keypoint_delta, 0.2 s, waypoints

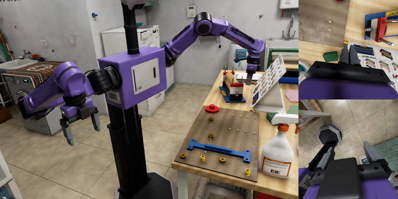R -261 391 609, 0 100 0, -68 0 -73, 94. L 553 475 1170, -7 100 3, 43 0 90, 7. Base. Camera 661, -4 42 91, 100 9 0

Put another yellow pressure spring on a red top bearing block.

R500500500 L506509478493498516479498515 B500500500
